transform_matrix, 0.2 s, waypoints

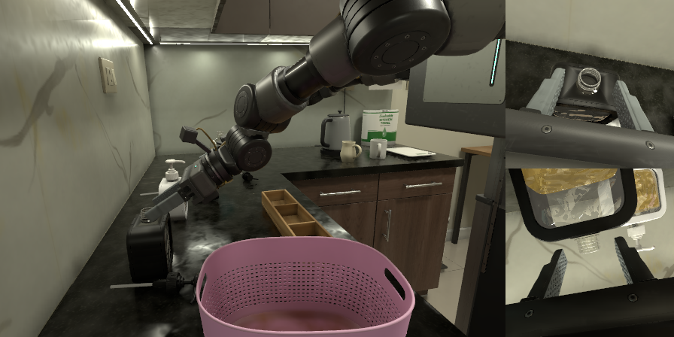R 699 -353 129, 85 39 -36, -42 91 0, 60. L 778 58 131, 86 2 -52, 2 -100 0, 60. Camera 651 585 331, -11 -96 -25, -99 12 -3
right matrix: -0.325 -0.420 0.847 0.699 -0.148 0.907 0.393 -0.353 -0.934 0.002 -0.357 0.129; gripper: 0.060
left matrix: 0.516 0.023 0.856 0.778 0.013 -1.000 0.019 0.058 0.857 0.002 -0.516 0.131; gripper: 0.060

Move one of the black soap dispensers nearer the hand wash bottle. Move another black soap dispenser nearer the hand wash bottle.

right matrix: -0.327 -0.412 0.851 0.713 -0.145 0.911 0.386 -0.347 -0.934 0.003 -0.357 0.123
left matrix: 0.514 0.020 0.858 0.793 0.012 -1.000 0.016 0.058 0.858 0.002 -0.514 0.124
